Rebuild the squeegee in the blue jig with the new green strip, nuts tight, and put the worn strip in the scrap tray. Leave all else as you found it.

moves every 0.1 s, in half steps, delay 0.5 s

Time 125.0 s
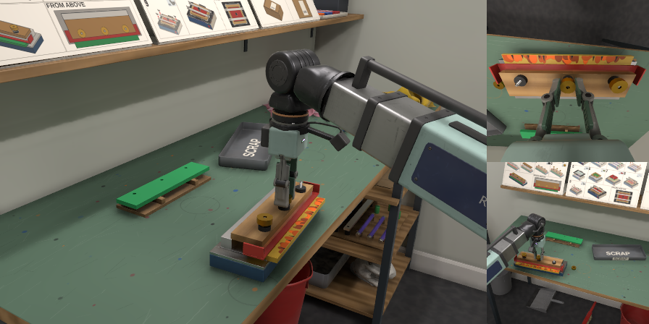C521 R522594453500600500472500404025e538544435

R500500500500350500500
R500500500500350500500
R500500500500350500500
R500500500500358500500
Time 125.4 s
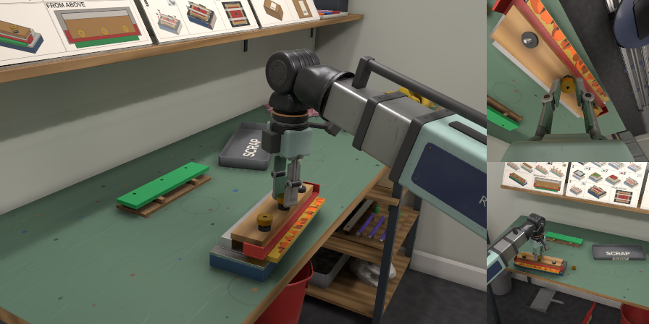C521 R522594453500600500557500418025e538543435

R500500500500398500500
hold
hold
hold
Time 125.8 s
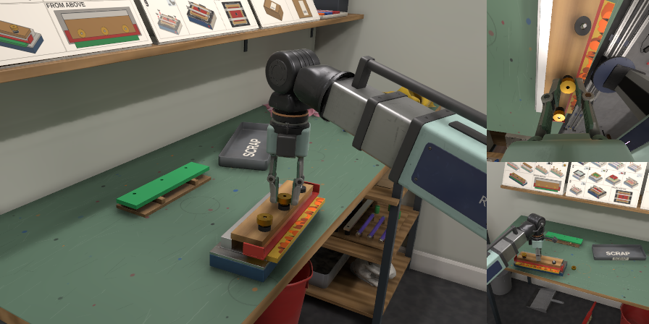C521 R522594453500600500600500493025e538543435

R500500500500498500500
hold
hold
hold
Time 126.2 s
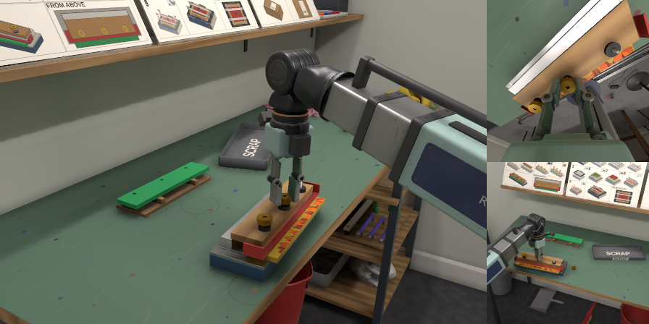C521 R522594453500600500589500546025e538543435

R500500500500550500512
R500500500500600500500
R500500500500636500500
R500500500500646500500
R500500500500648500500
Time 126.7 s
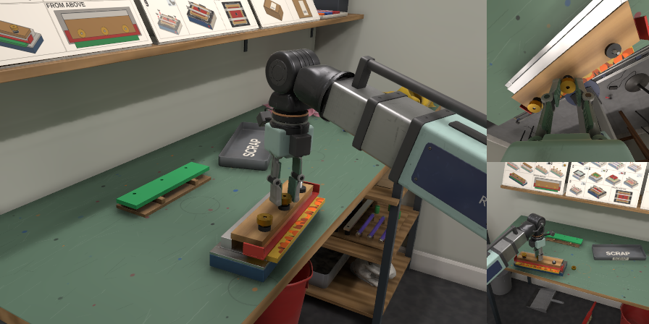C521 R522594453500600500588500547025e538543435

R500500500500650500500
R500500500500650500500
R500500500500650500500
R500500500500650500500
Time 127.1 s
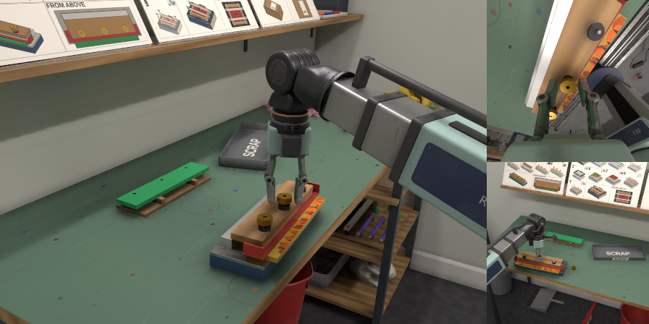C521 R522594453500600500600500493037e538543435

R500500500500650500500
R500500500500650500500
R500500500500650500500
R500500500500650500500
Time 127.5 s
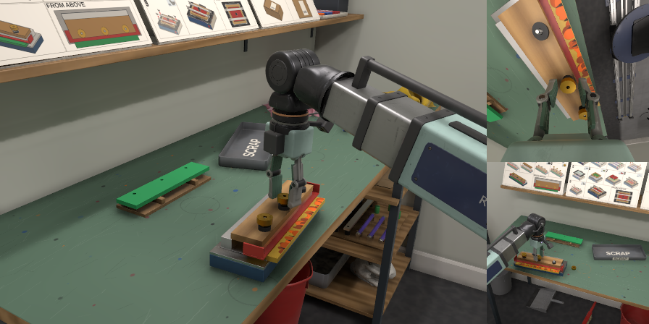C521 R522594453500600500557500418037e538543435

R500500500500650500500
R500500500500650500500
R500500500500650500500
R500500500500650502500
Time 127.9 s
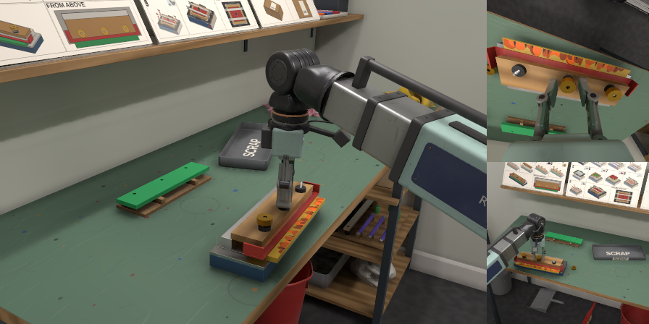C521 R522594453500600500472500404037e538543435

R500500500500650502500
R500500500500650500500
R500500500498650500500
R500500500498650500500
